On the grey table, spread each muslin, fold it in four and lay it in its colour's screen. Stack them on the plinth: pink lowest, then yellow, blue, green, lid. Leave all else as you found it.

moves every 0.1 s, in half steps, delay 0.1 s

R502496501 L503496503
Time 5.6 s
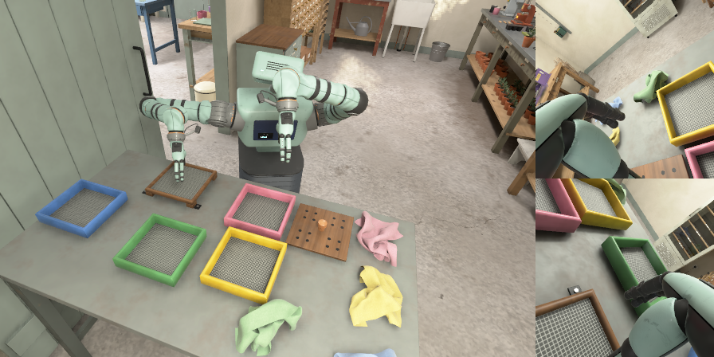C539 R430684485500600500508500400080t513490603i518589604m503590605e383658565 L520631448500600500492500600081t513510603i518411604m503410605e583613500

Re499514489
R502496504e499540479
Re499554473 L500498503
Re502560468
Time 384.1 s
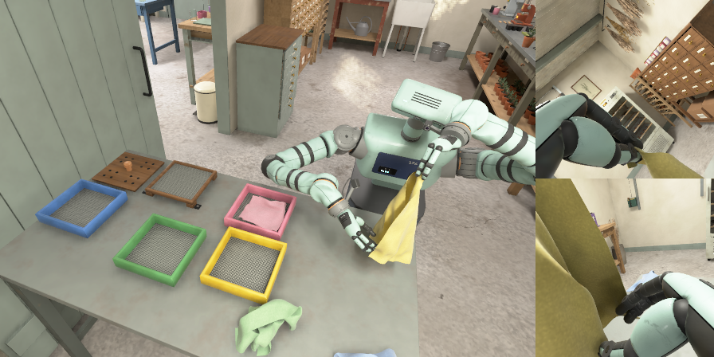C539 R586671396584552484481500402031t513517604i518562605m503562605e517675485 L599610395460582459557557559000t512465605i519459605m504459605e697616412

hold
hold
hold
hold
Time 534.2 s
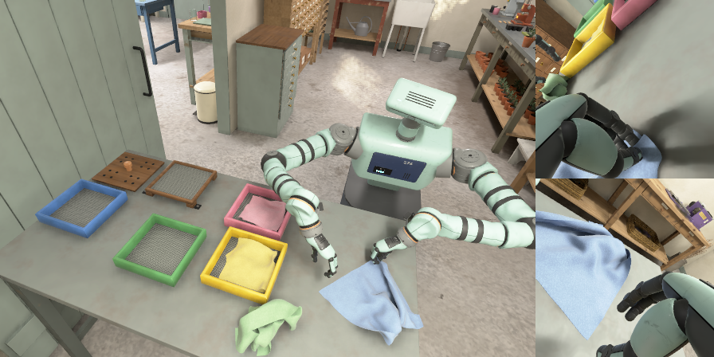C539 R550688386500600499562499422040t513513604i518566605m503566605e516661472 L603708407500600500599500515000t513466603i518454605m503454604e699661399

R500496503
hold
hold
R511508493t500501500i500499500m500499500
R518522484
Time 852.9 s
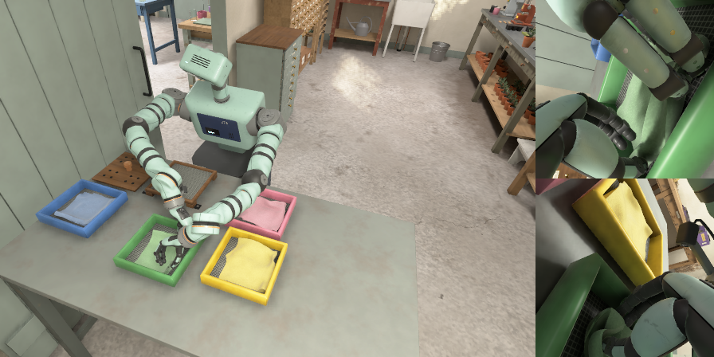C539 R444702419482595475580499440022t513522604i518557605m504557605e390647502 L435702396478591464593509465020t513477605i518444606m503444605e499675465

R498470512 L504470511
R500470516501500498500i499500500e497482503 L507470513503498500500
R502472520 L507472513
R500472518501502498500 L508472512e509488495
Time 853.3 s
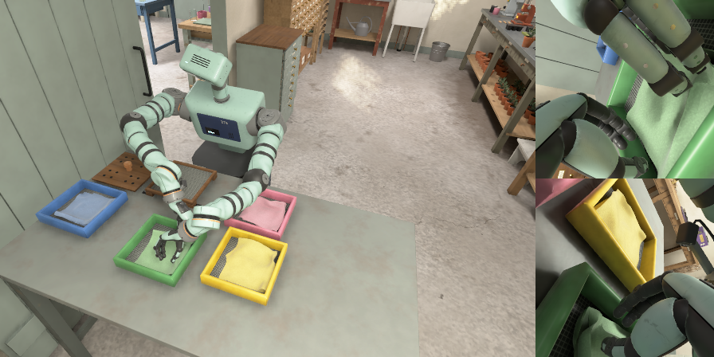C539 R443696421483595475580498439022t513522604i518557605m504557605e388642503 L436696397479591465594509466020t513477605i518444606m503444605e501674464

R500474518 L508472512503498500500
R500472518503502500500 L508472512
R500472518 L508472512
R500472518501502498500 L508472512502500501500
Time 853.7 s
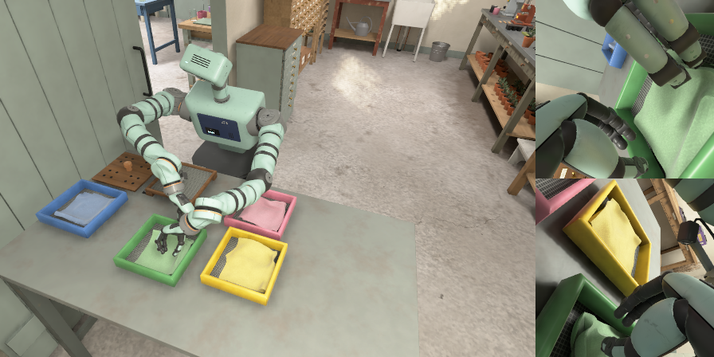C539 R444691424483596477579499438022t513522604i517557605m504557605e386638505 L438691399479592466594509468020t513477605i518444606m503444605e504673463

R500472518501502498500 L508472512503498500500
R500474518 L508472512
R500478516 L505478509
R501484511500502500500 L504484508502500501500
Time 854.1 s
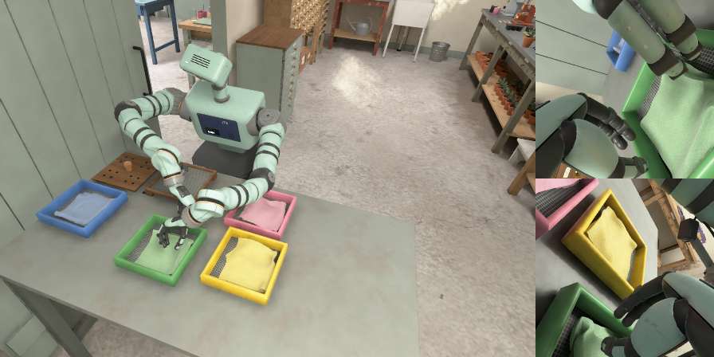C539 R444686427484596478578499437022t513522604i517557605m504557605e385634506 L440686401480592467594509469020t513477605i518444606m503444605e506672463

R499490507
hold
hold
R500498503
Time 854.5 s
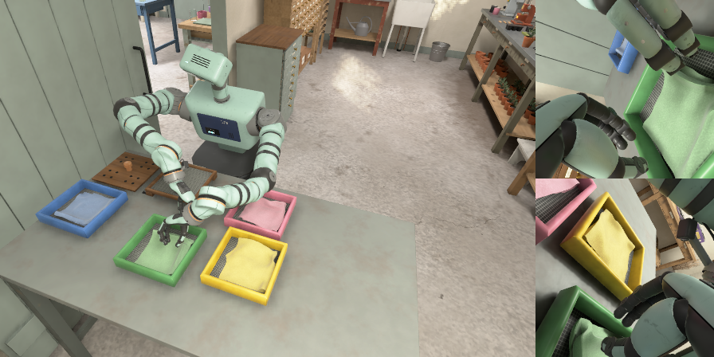C539 R444684428483596478577499437022t513522604i517557605m504557605e384633507 L440685401479592468594510469020t513477605i518444606m503444605e506672463

hold
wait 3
L499496502
hold
hold
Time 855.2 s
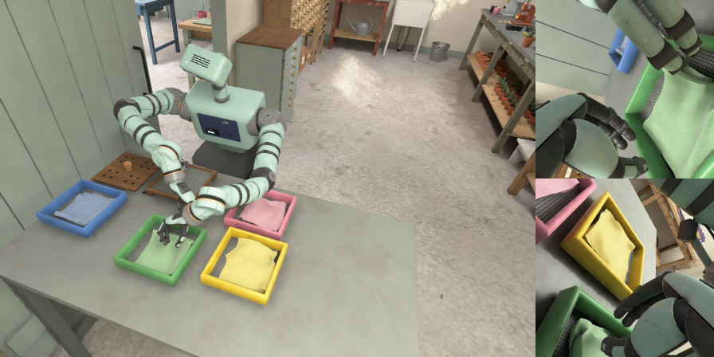C539 R444685428483596478578499437022t513522604i517557605m504557605e384633507 L440685401479592468594510469020t513477605i518444606m503444605e506671463

L499496504
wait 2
B497502500
B488508500
R502494507500500500500 B476517500
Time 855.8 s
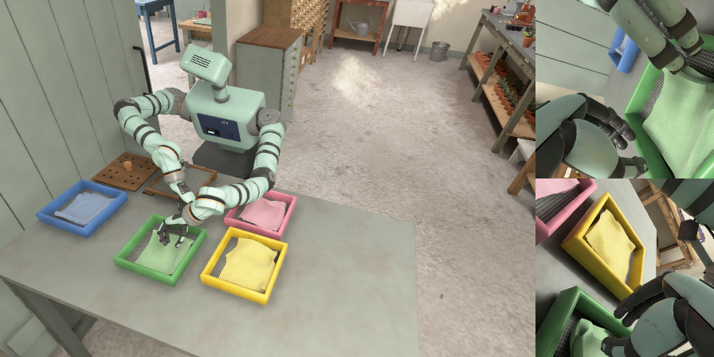C539 R445685429484596478577499437022t513522604i517557605m504557605e387633508 L441685402480593468594510469020t513477605i518444606m503444605e508671464

B465525501
B458531501
B455533501
B457531501
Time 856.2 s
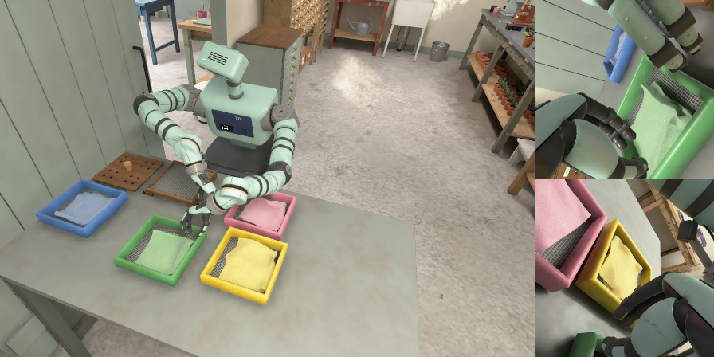C539 R465684443483596478578499437022t513522604i517557605m504557605e404632520 L461684415479592467594510469020t513477605i518444606m503444605e527671476

B463527501
B472521500
B483512500
hold
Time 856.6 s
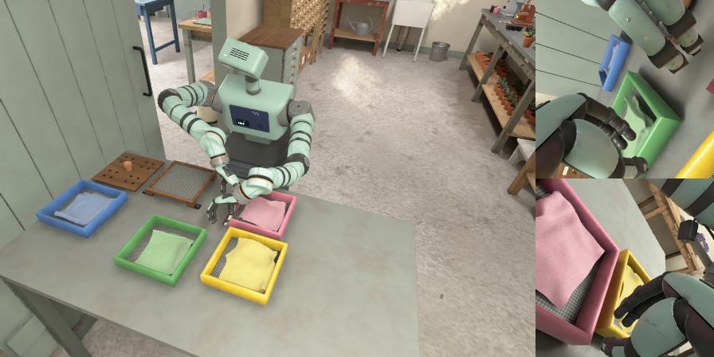C539 R478684451483596478578499437022t513522604i517557605m504557605e416633528 L473684423479592468594510469020t513477605i518444606m503444605e537671484

R493500499
hold
hold
hold
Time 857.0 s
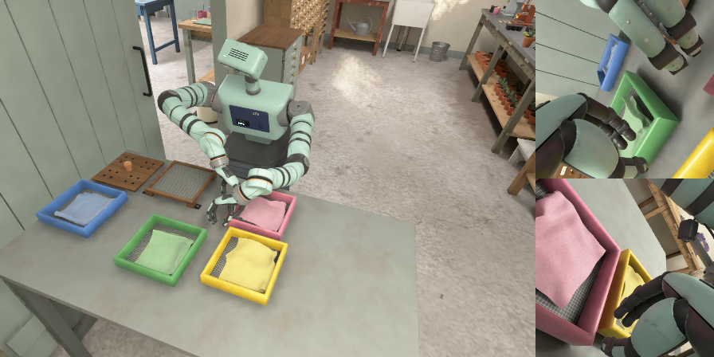C539 R477685451484596478578499437022t513522604i517557605m504557605e417633529 L473685423480593468595510469020t513477605i518444606m503444605e539671485

hold
hold
hold
hold
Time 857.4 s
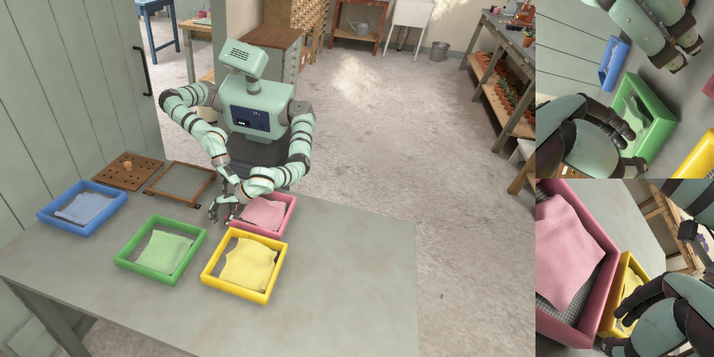C539 R478684451484596478578499437022t513522604i517557605m504557605e418633529 L473684423479592468595510469020t513477605i518444606m503444605e539671485

hold
R501498508500498500500t500495500i500505500m500505500 L517498514501500498500t500505500i500496500m500496500
R503500515500494500500 L536500522503500497500t500506500i500494500m500494500
R505504519501490498500m500504500 L554502528503502497500
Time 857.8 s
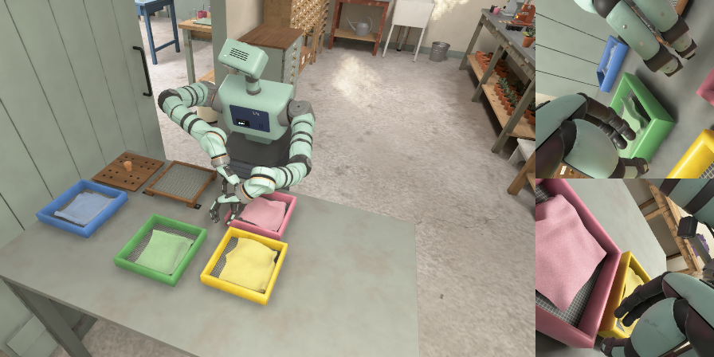C539 R478685452484596478579499439028t512519604i517560605m503560605e417633529 L477685425481593468595509469026t513480605i518441606m503441605e543674485

R505506522503488500500 L566506536504502495500
R504506524503488500500 L571506537505502494500
R505506525501488498500 L571504537508502493500
R505506525503488497500 L571506537508502493500
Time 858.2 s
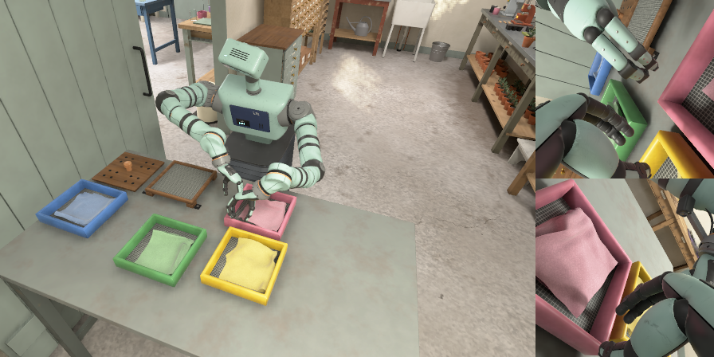C539 R479687457487597478584499446032t512517604i517562605m503562605e414635530 L492687433484594471595506468032t513482605i518438606m503438605e558680487

R504506524504488498500 L572506538507502495500
R504506524503488500500 L572506538505502494500
R504506524503488500500 L571506537506504492500
R504506524503488500500 L571504537508504493500
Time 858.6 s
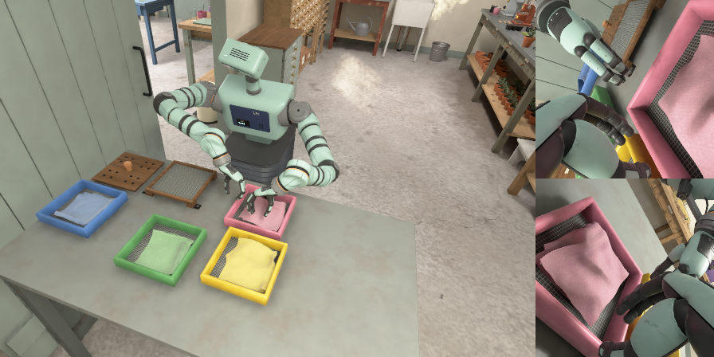C539 R481689461489597479589500454032t512517604i517562605m503562605e411637530 L508689440488596475594503467032t513483605i518438606m503438605e573682491

R504506524503488500500 L571504537507502495500
R505506522501488498500 L571506537505502494500
R505506522501488498500 L568506537505502494500
R503502518503492500500 L554504528507502495500
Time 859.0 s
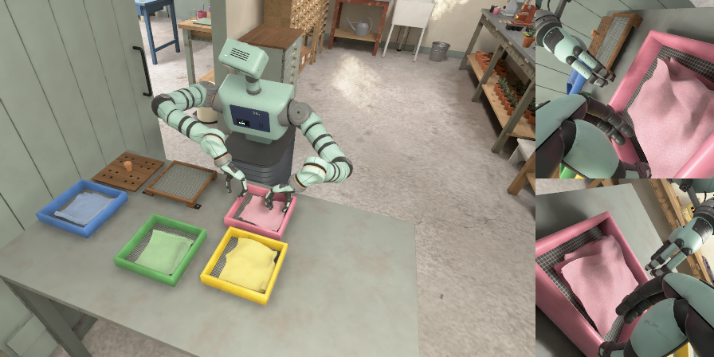C539 R482691465492597479592500462032t512517604i517562605m503562605e410639530 L522691447491597477594501466032t513483605i518438606m503438605e584682496

R501500514503494500500 L538500520
R500500510 L518498512503500497500
hold
L500496503
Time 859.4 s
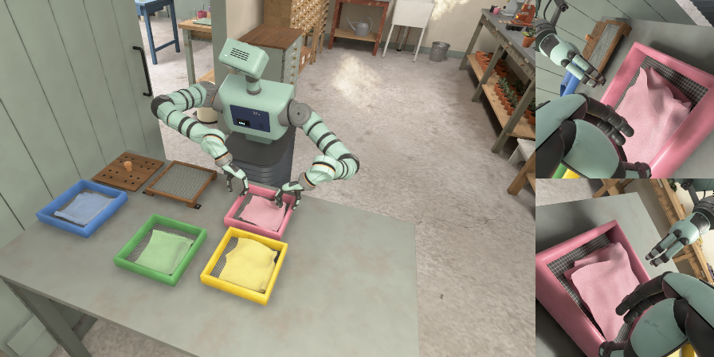C539 R483691467492598480594500465032t512517604i517562605m503562605e409640530 L529691450493598480594500465032t513483605i518438606m503438605e591681500

hold
hold
hold
R500504503t500501500i500498500m500499500 L499504502t500497500i500502500m500501500
R500512503t501506499i500496499m500498499 L499510502t501492499i500505499m501503499e490518500
